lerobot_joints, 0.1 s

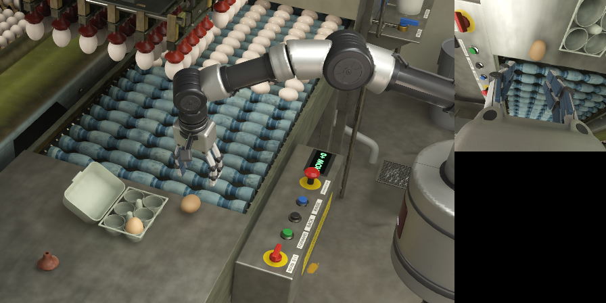R joints -19 67 48 -14 73 118, 637 145 113, -4 -26 -97, 100 -8 -2, 69. Torso joints 236. Camera 161 1491 1177, 24 -78 -58, -94 -34 8
{"j1.pos": -18.9, "j2.pos": 66.6, "j3.pos": 47.5, "j4.pos": -14.1, "j5.pos": 73.5, "j6.pos": 118.4, "grip.pos": 57, "t1.pos": 236.5}

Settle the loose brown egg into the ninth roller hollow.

{"j1.pos": -19.1, "j2.pos": 71.0, "j3.pos": 43.8, "j4.pos": -14.6, "j5.pos": 73.1, "j6.pos": 122.4, "grip.pos": 57, "t1.pos": 236.5}
